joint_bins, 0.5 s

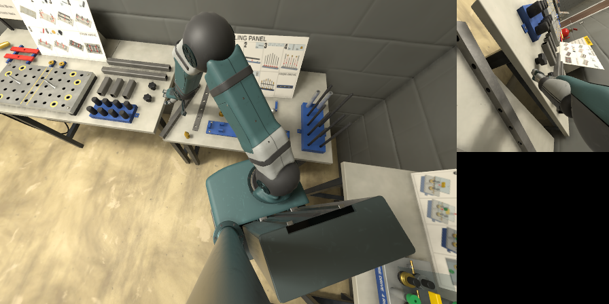R joints -24 44 108 -15 -37, 608 236 102, 33 -25 -91, 60 80 0, 24, tips 59 100 78, 24 134 107, 4 143 111. Torso joints 648. Base. Camera -6 157 814, 35 -10 -93, -28 -96 0

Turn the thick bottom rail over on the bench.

128 128 128 128 128 0 100 92 126 126 77 132 130 70 95 128 128 128 128
